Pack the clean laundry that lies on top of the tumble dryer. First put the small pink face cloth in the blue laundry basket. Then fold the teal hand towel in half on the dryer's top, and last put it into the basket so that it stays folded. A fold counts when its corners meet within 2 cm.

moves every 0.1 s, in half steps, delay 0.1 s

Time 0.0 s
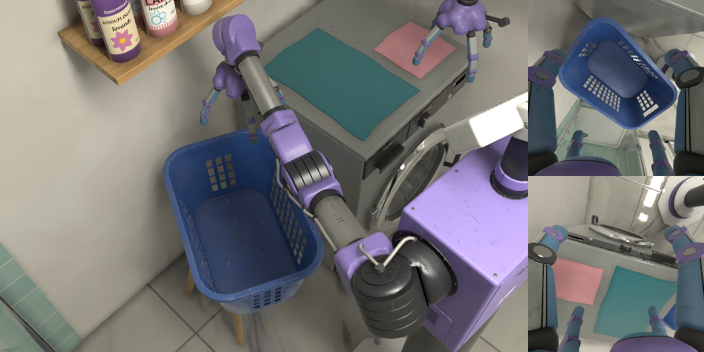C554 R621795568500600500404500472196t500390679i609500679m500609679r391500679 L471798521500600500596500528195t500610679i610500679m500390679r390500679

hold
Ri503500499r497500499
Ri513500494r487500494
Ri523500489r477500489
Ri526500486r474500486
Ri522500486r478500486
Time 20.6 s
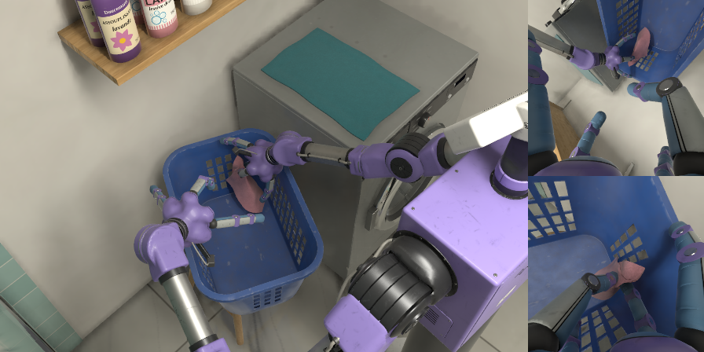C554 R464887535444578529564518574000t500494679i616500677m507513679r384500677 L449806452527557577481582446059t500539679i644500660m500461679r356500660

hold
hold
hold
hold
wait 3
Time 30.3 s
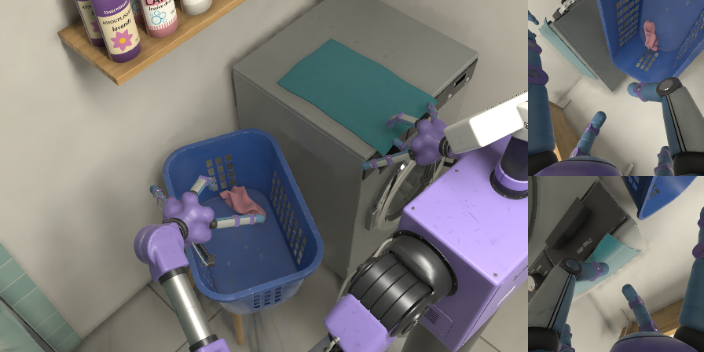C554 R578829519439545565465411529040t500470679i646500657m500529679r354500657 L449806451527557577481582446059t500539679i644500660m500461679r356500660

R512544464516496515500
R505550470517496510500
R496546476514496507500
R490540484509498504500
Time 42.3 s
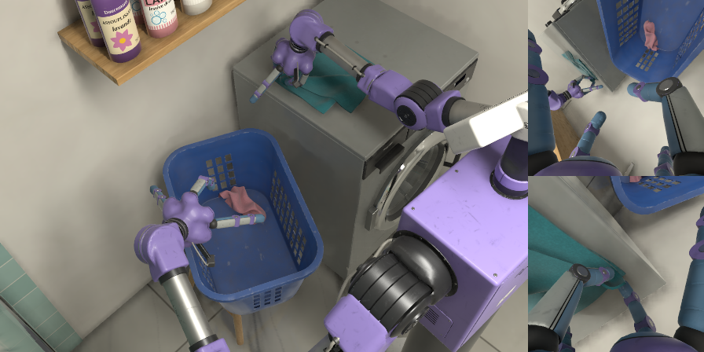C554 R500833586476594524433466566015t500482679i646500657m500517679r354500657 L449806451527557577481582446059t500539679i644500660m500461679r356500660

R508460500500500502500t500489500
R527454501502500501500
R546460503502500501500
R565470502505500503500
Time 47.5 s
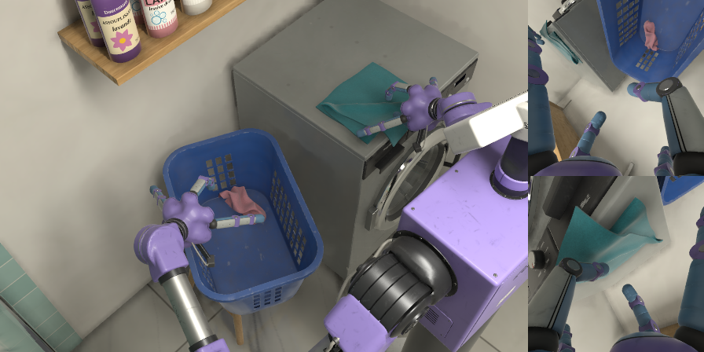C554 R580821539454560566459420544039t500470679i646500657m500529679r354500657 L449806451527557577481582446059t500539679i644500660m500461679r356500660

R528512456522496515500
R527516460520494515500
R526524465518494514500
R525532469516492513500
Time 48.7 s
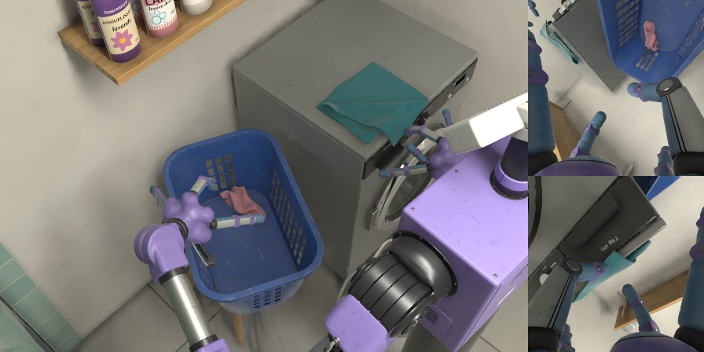C554 R591840522434525571476404512039t500471679i646500657m500529679r354500657 L449806451527557577481582446059t500539679i644500660m500461679r356500660

R498516500502498500500
hold
R500500500
hold
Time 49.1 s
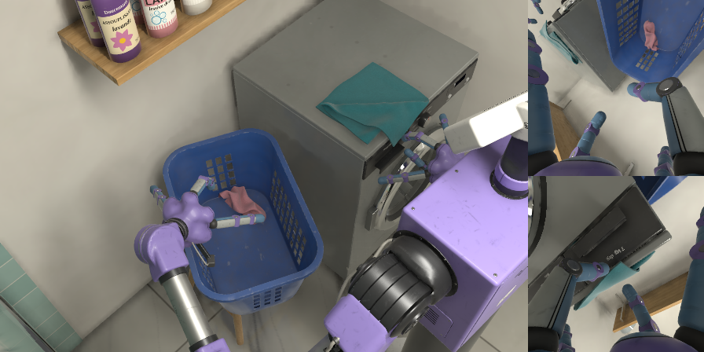C554 R590845522433524570476403510039t500470679i646500657m500529679r354500657 L449806451527557577481582446059t500539679i644500660m500461679r356500660

Rt500499500m500501500
R491500506t500496500m500504500
R477502514
R477502514
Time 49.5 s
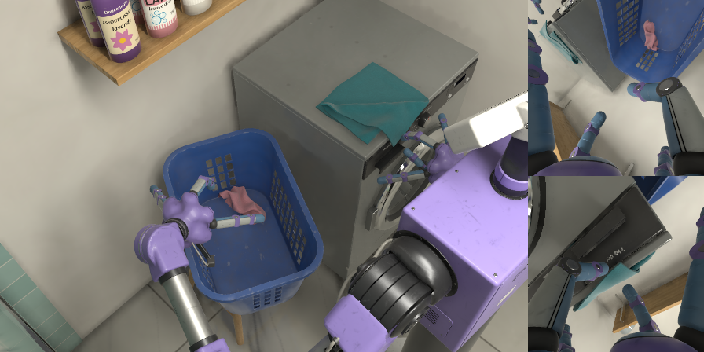C554 R589845523433524570476403510044t500468679i646500657m500531679r354500657 L449806451527557577481582446059t500539679i644500660m500461679r356500660

Rm500502500
R491500506
R482500517
R475500525
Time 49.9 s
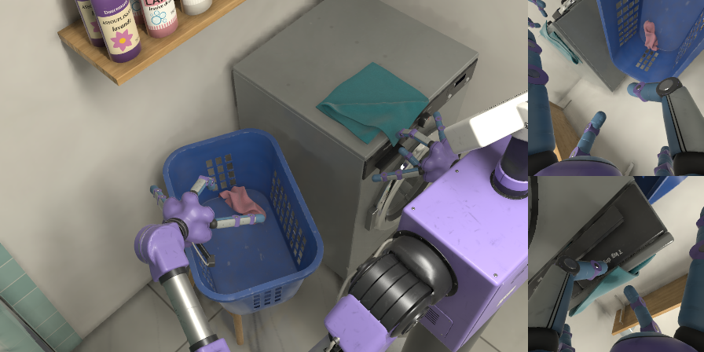C554 R586845525433524570476403510048t500467679i646500657m500534679r354500657 L449806451527557577481582446059t500539679i644500660m500461679r356500660

R477500524
R484500517
R492500508
hold
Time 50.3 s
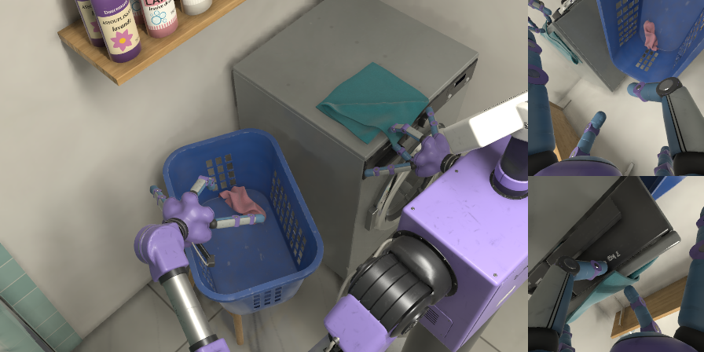C554 R582845529433524570476403510048t500467679i646500657m500534679r354500657 L449806451527557577481582446059t500539679i644500660m500461679r356500660

hold
Rt500502500m500499500
R502500500t500506500m500495500
R503498497
R503496497t500506500m500495500
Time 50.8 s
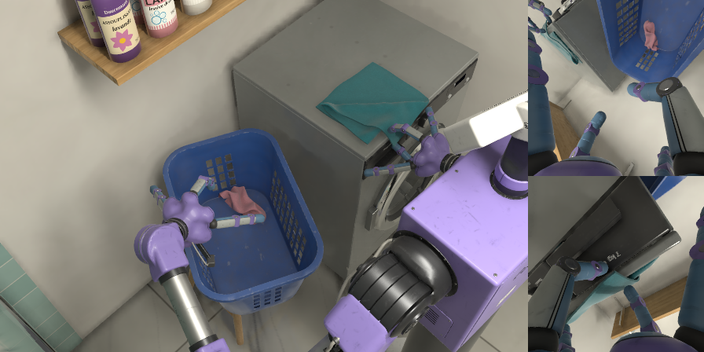C554 R581845529433524570476403510044t500469679i646500657m500533679r354500657 L449806451527557577481582446059t500539679i644500660m500461679r356500660

R503496497t500506500m500495500
R501496498t500505500m500495500
R501496498t500506500m500495500
R503496497t500506500m500495500
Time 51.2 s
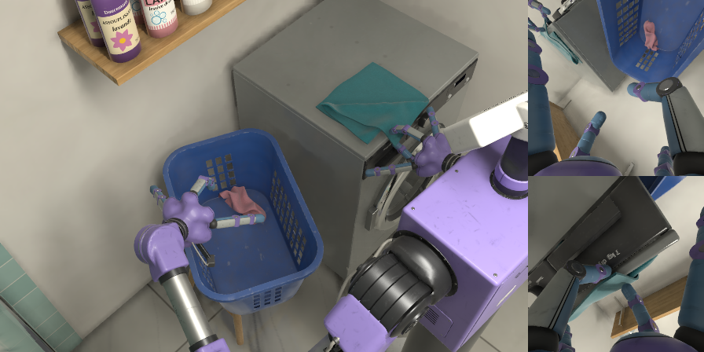C554 R582844528433524570476403510030t500477679i646500657m500527679r354500657 L449806451527557577481582446059t500539679i644500660m500461679r356500660

R503496497t500506500m500495500
R501494498t500506500m500495500
R501494498t500506500m500494500
R503496497t500506500m500494500
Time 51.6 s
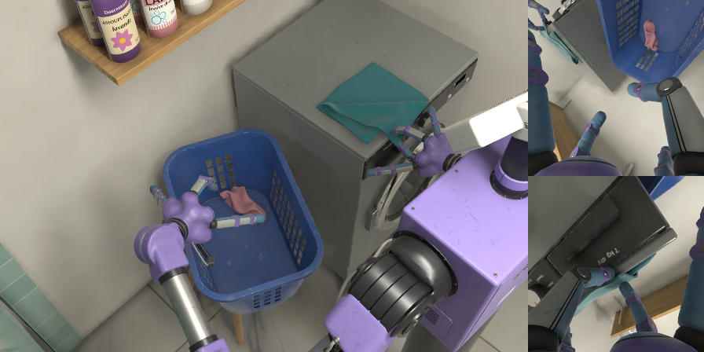C554 R583843528433524570476403510018t500484679i646500657m500521679r354500657 L449806451527557577481582446059t500539679i644500660m500461679r356500660

R503498497t500506499m500494499
R501496498t500506499m500494499
R501496498t500506500m500494500
R503496497t500505500
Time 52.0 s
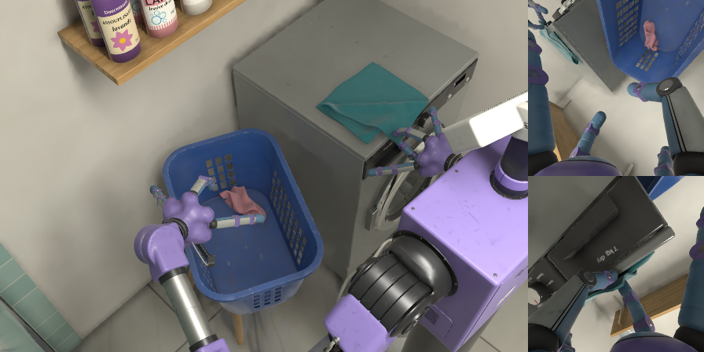C554 R583842527433524570476403510004t500491679i646500657m500514679r354500657 L449806451527557577481582446059t500539679i644500660m500461679r356500660

R504496499t500506500m500494499
Rt500506499m500491499
Rm500491500
Rt500517492i497500503m500478487r503500503
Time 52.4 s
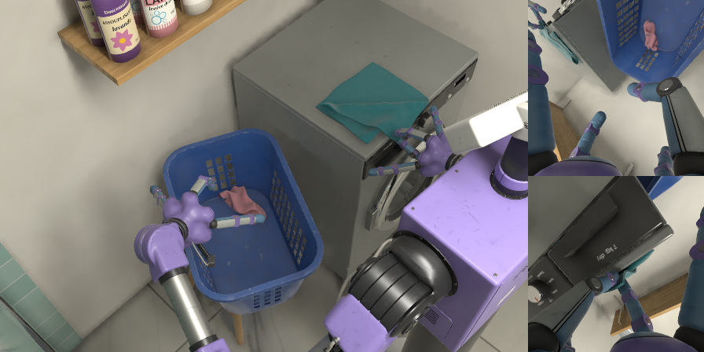C554 R584842527433524570476403510001t500493682i646500657m500514682r354500657 L449806451527557577481582446059t500539679i644500660m500461679r356500660

Rt500531482i493500506m500462471r507500506
Rt500540474i493500506m500453457r507500506
R498496500i492500506r508500506
R497484505496500501500i492500506r508500506
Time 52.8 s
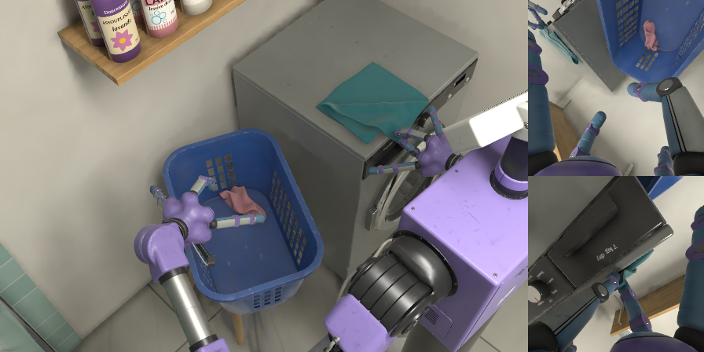C554 R584842527433524570476403510000t500497681i641500662m500512682r359500662 L449806451527557577481582446059t500539679i644500660m500461679r356500660

R496472509492500502500i492500506r508500506
R496468509488500503500i492500505r508500505
R493464512488502501500i492500505r508500505
R490462517487506499500i492500505r508500505
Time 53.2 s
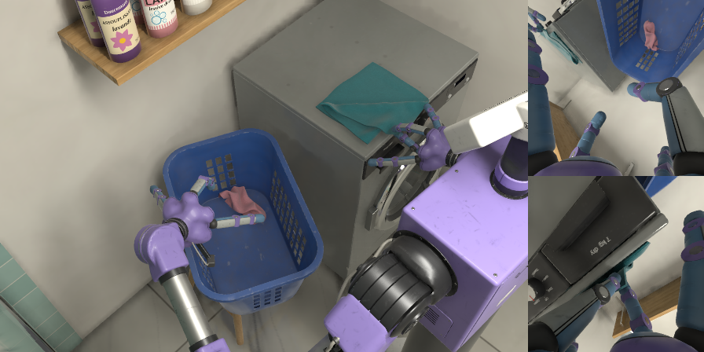C554 R583837528432527569477404515000t500498680i632500669m500513682r368500669 L449806451527557577481582446059t500539679i644500660m500461679r356500660

R488460519487506499500i492500505r508500505
R486454524487510497500r508500504
R484448533484512496500
R483442539482516494500
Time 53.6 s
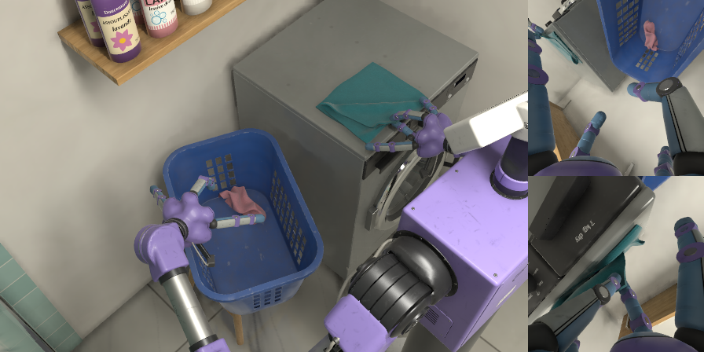C554 R581828533436534569477406525000t500499680i622500675m500513682r378500675 L449806451527557577481582446059t500539679i644500660m500461679r356500660

R483440546480518493500r504500502
R482440550477520491500
R485444555474522494500r503500501
R488452559472524495500
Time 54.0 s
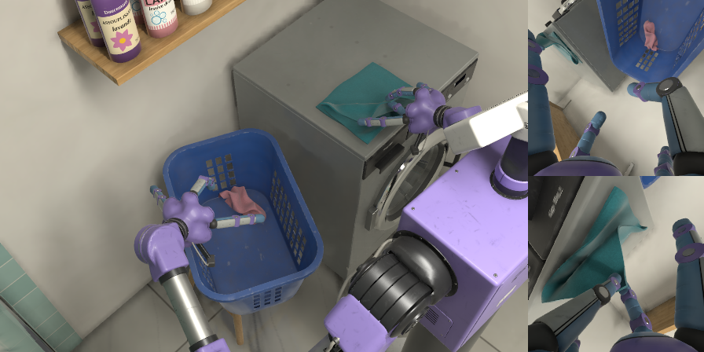C554 R578818541444545570476411539000t500499680i621500675m500513682r383500676 L449806451527557577481582446059t500539679i644500660m500461679r356500660

R490462560470526497500
R489468561471526499500
R490476560471524499500t500533477
R490482560471524499500
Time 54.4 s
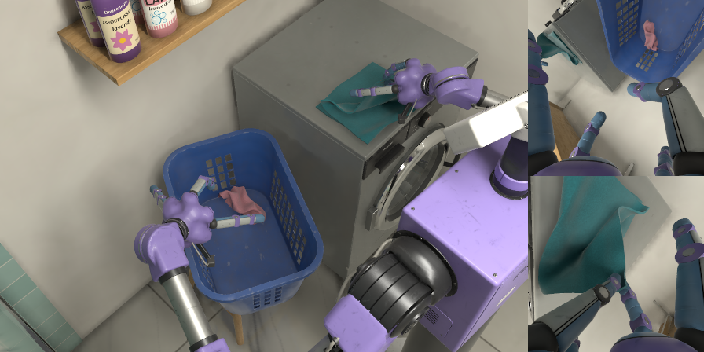C554 R575808555459563566484424563000t500499679i621500675m500513682r385500677 L449806451527557577481582446059t500539679i644500660m500461679r356500660

R491490562471526499500
R491498562471528499500
R490506560472528497500
R490512560474528496500
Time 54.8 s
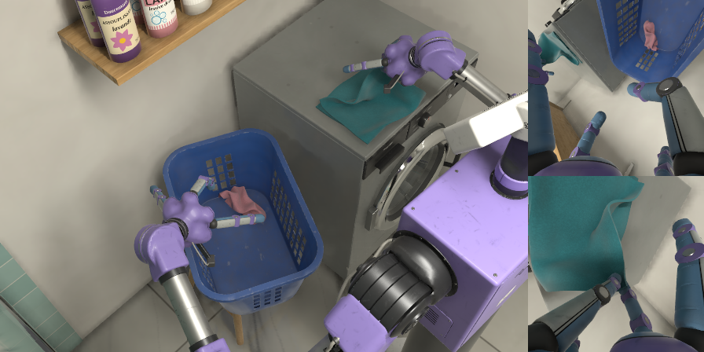C554 R574806567470577557496439580000t500499679i621500675m500513682r385500677 L449806451527557577481582446059t500539679i644500660m500461679r356500660

R491520562476530496500
R493526562478530495500
R494530557480528495500
R494528551482526494500
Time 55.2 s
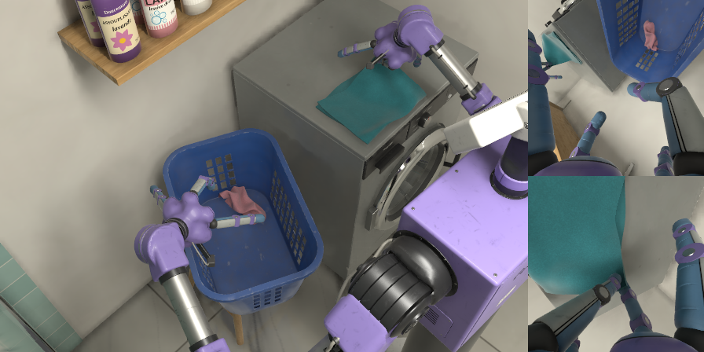C554 R572810580483587546512455589000t500499679i621500675m500513682r385500677 L449806451527557577481582446059t500539679i644500660m500461679r356500660

R496524542486522495500
R496518532489518497500
R499510519
R500504506
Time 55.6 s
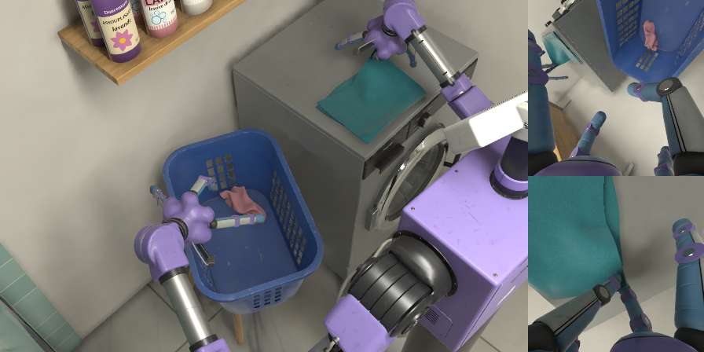C554 R571815588492592538523465591000t500499679i621500675m500513682r385500677 L449806451527557577481582446059t500539679i644500660m500461679r356500660

R502502500502502500500
hold
hold
hold
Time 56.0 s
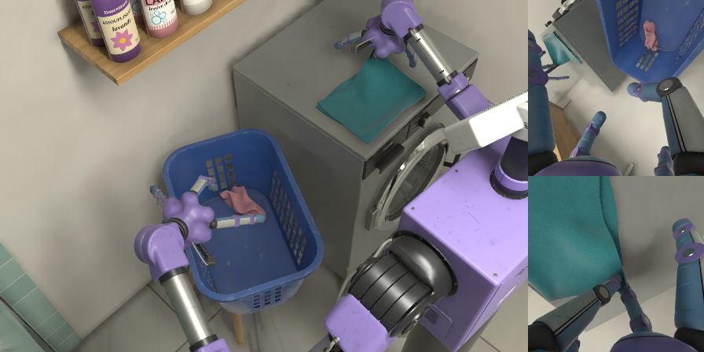C554 R571816590493593537526466590000t500499679i621500675m500513682r385500677 L449806451527557577481582446059t500539679i644500660m500461679r356500660

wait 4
R500516508496506499500
R498530517493514498500
R494542524491518496500
R492546525488520495500
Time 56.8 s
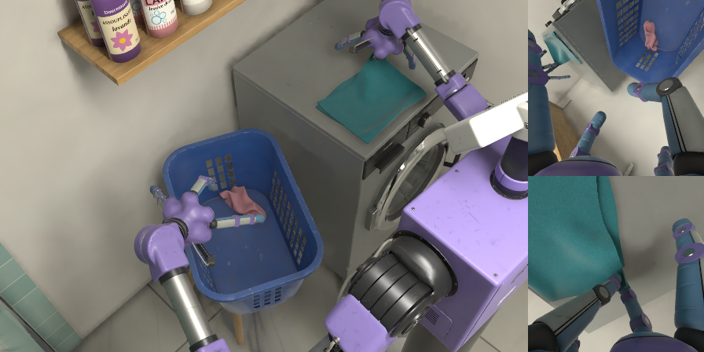C554 R572819591496594535530468590000t500499679i621500675m500513682r385500677 L449806452527557577481582446059t500539679i644500660m500461679r356500660

R494548526488522495500
R494546526490522494500
R495540522492518494500
R496532517495514495500
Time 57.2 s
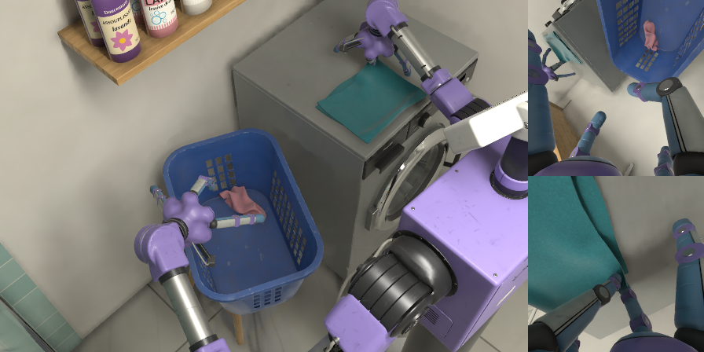C554 R571829597505596526543474587000t500499679i621500675m500513682r385500677 L449806451527557577481582446059t500539679i644500660m500461679r356500660

R496518509498508499500
R499506502500504500500
hold
hold
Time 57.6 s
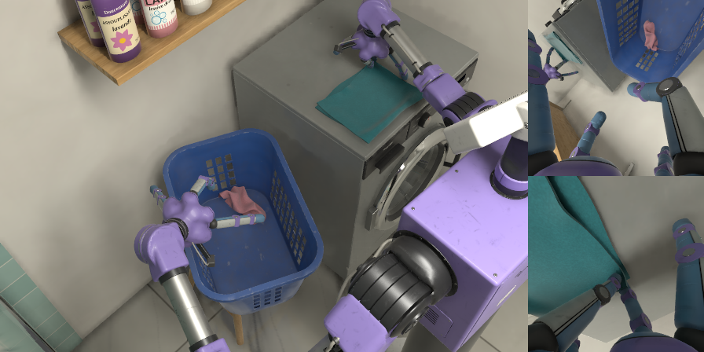C554 R570834599508597523548476584000t500499679i621500675m500513682r385500677 L449806451527557577481582446059t500539679i644500660m500461679r356500660

R485498489
R471498474
R461498467
R463498468
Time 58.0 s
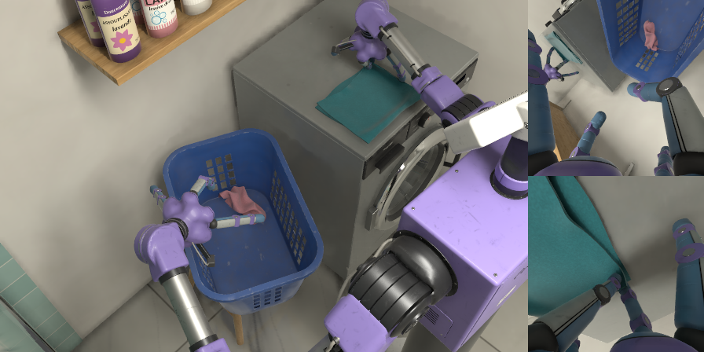C554 R567834596508597523548476584000t500499679i621500675m500513682r385500677 L449806451527557577481582446059t500539679i644500660m500461679r356500660

R474496480
R490500494
R512502514
R528504528
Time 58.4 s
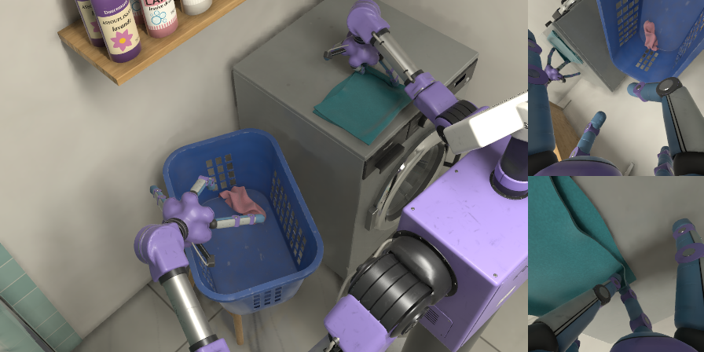C554 R562833592509597523548475584000t500499679i621500675m500513682r385500677 L449806451527557577481582446059t500539679i644500660m500461679r356500660

R533502533
R530502530
R519502518
hold
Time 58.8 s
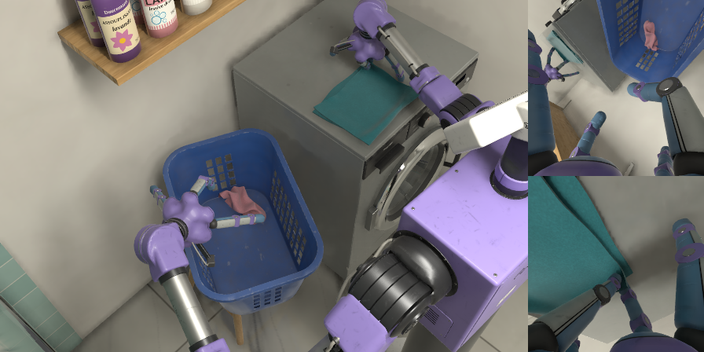C554 R568834598508597523548476584000t500499679i621500675m500513682r385500677 L449806451527557577481582446059t500539679i644500660m500461679r356500660

hold
hold
R489500505
R477502508
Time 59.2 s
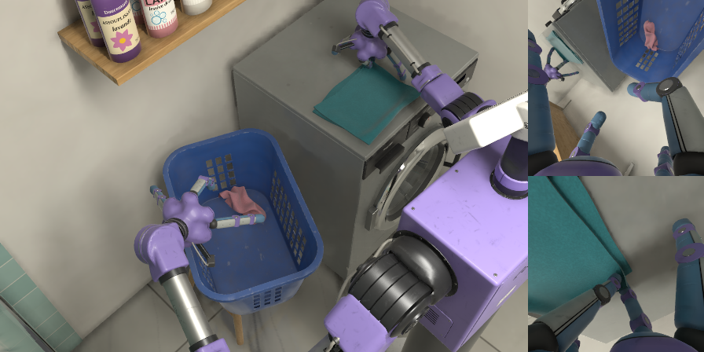C554 R568834599508597523548476584000t500499679i621500675m500513682r385500677 L449806451527557577481582446059t500539679i644500660m500461679r356500660

R481500505
R494500501
hold
hold
Rt500532477m500452459
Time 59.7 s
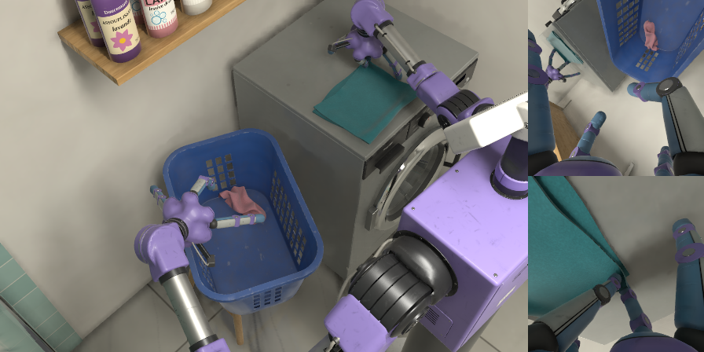C554 R565834600508597523548476584000t500499679i621500675m500513682r385500677 L449806451527557577481582446059t500539679i644500660m500461679r356500660

Rt500520487i506500496m500462471r492500496
Rt500501495i513500492m500485488r483500491
Rt500486499i522500484m500502496r474500484
Rt500484500i520500485m500505497r482500489
Rt500484500r486500489
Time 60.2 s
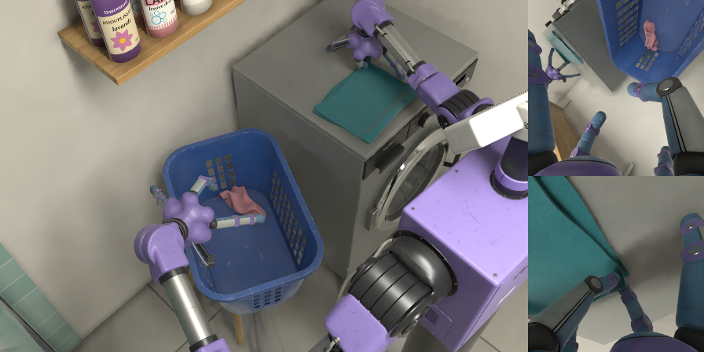C554 R565834600508597523548476584000t500494679i633500668m500513680r369500669 L449806451527557577481582446059t500539679i644500660m500461679r356500660

Rt500492500r493500494
Rt500499500
Rr495500496
Rt500502500
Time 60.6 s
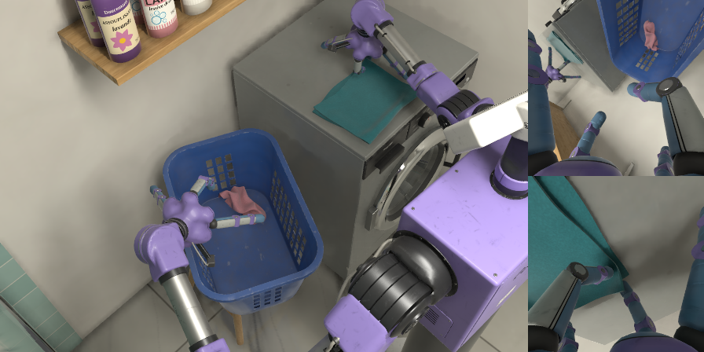C554 R565834600508597523548476584018t500480679i646500658m500518678r358500661 L449806451527557577481582446059t500539679i644500660m500461679r356500660

Rm500499501
Rt500501500r499500499
hold
Rt500499500m500501499
R500488500t500488500m500513499
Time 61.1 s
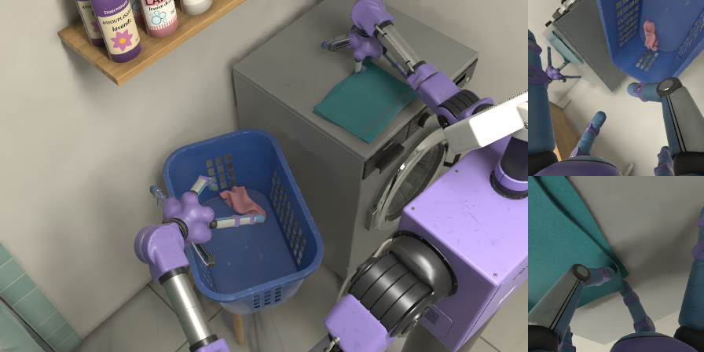C554 R565834600508597523548476584015t500483679i646500658m500517679r354500658 L449806451527557577481582446059t500539679i644500660m500461679r356500660

R500466498
R498454492500494502500
R496460484500488500500
R496472476502480500500t500499500
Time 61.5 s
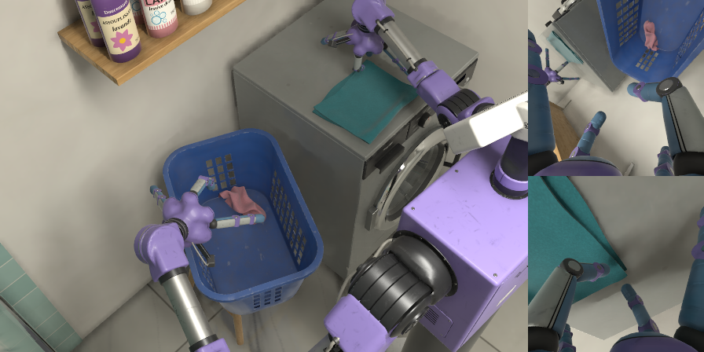C554 R565828599507597524547476585038t500471679i646500658m500528678r354500658 L449806451527557577481582446059t500539679i644500660m500461679r356500660

R495480470502476500500
R496486466502472500500
R493492465502470500500
R493496465502468501500
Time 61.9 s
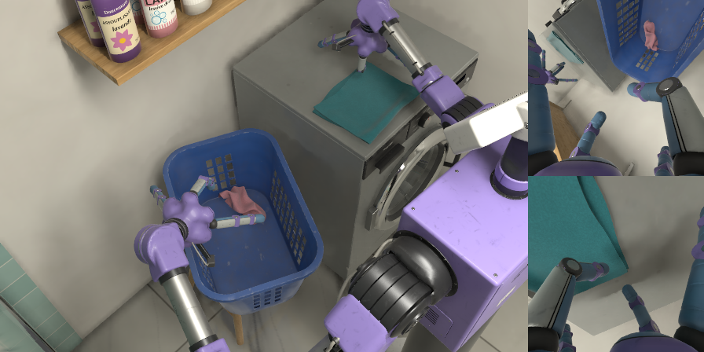C554 R564823593503596527532474591040t500471679i646500658m500530678r354500658 L449806451527557577481582446059t500539679i644500660m500461679r356500660

R495498462504466501500
R495498464504464501500
R495500462504464501500
R495502464504464501500
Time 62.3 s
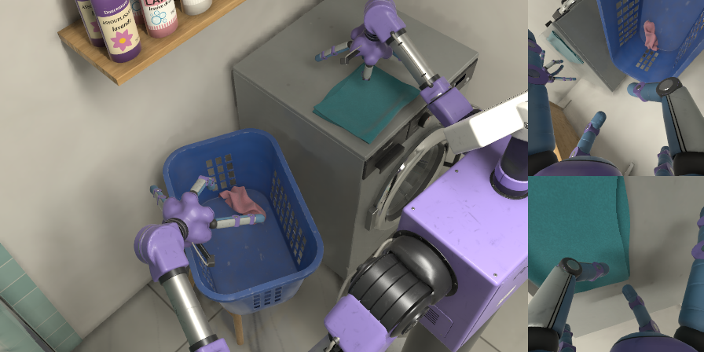C554 R563822586497595530511471595040t500471679i646500658m500530678r354500658 L449806451527557577481582446059t500539679i644500660m500461679r356500660

R495504462506466500500
R495506464507466502500
R495506464507466502500
R497506464509466502500
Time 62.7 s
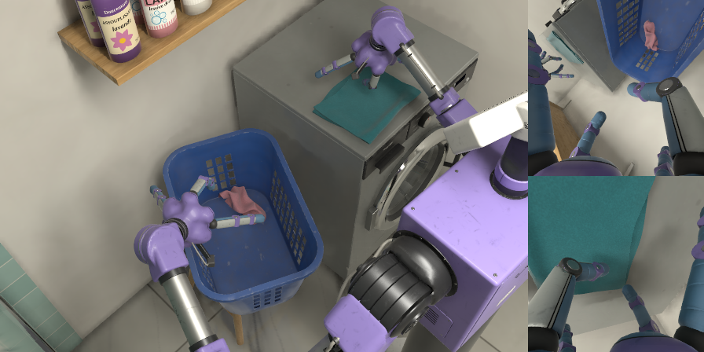C554 R561823577487594533483465592040t500471679i646500658m500530678r354500658 L449806451527557577481582446059t500539679i644500660m500461679r356500660

R495506462509466502500
R495506464509466502500
R496506466509468502500
R496508466509470502500
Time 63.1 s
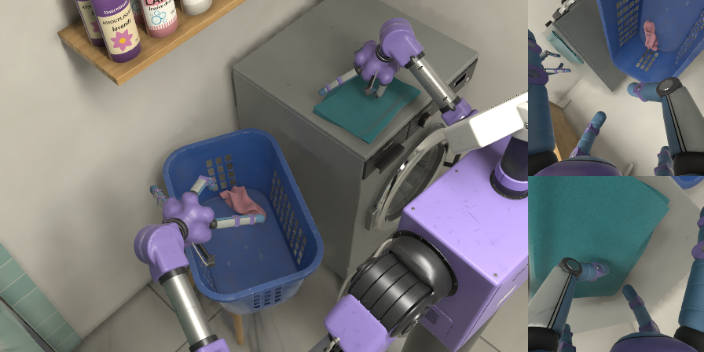C554 R560824570477591535461459583040t500471679i646500658m500530678r354500658 L449806451527557577481582446059t500539679i644500660m500461679r356500660

R496508468511470501500
R497506472511470501500
R498506474511470501500
R497504480508478500500
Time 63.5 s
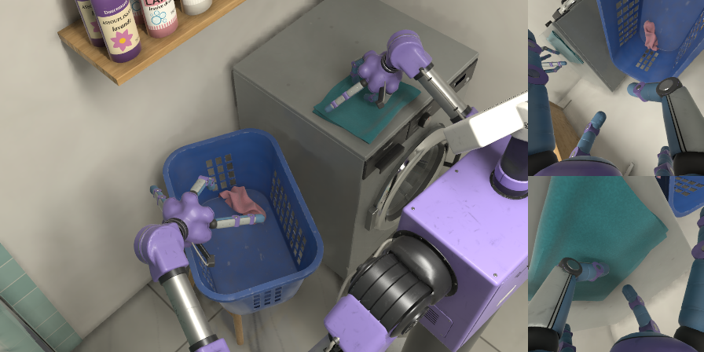C554 R559825563470588536446453570040t500471679i646500658m500530678r354500658 L449806451527557577481582446059t500539679i644500660m500461679r356500660

hold
hold
hold
R502522501499498502500
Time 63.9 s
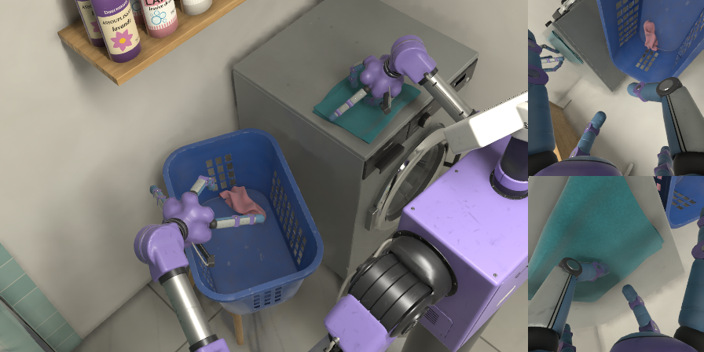C554 R558826560465587536438450561040t500471679i646500658m500530678r354500658 L449806451527557577481582446059t500539679i644500660m500461679r356500660

R503542503
R502546501499500502500
R500536498
R500520500
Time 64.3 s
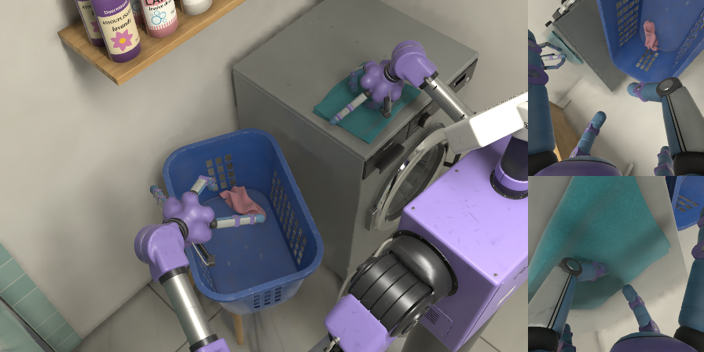C554 R559831561464587535438450560040t500471679i646500658m500530678r354500658 L449806452527557577481582446059t500539679i644500660m500461679r356500660

R500506498
R496502483t500497501
R489502464
R486502452t500496502
